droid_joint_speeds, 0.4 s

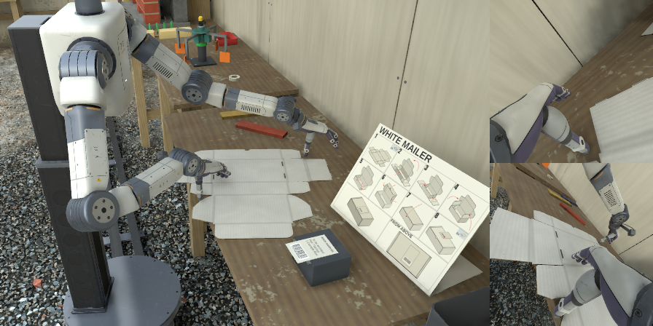R joints 1 38 -46 119 29 -40 -3, 359 -48 22, 13 18 -98, 56 80 22, 96, tips 14 -13 123, 21 106 124, 4 106 125, -13 107 122, -28 104 102. L joints 45 2 -23 38 -6 -35 31, 776 163 24, 23 1 -97, -97 -8 -23, 96, tips 15 13 123, 21 -106 124, 4 -106 125, -13 -107 122, -28 -104 102. Torso joints 763. Base. Camera 386 -1334 883, 6 85 -52, 100 -6 1

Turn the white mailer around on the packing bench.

[0.05, -0.02, -0.01, -0.03, 0.04, 0.00, -0.01, 0.00, 0.005, 0.002, 0.002, 0.000, 0.000, 0.000, 0.000, 0.000, 0.000, 0.000, 0.000, 0.000, 0.000, 0.000, 0.000, -0.05, 0.00, 0.00, 0.11, -0.03, -0.07, 0.02, 0.00, 0.000, 0.000, 0.000, 0.000, 0.000, 0.000, 0.000, 0.000, 0.000, 0.000, 0.000, 0.000, 0.000, 0.000, 0.000, -0.001, 0.000, 0.000, 0.000]
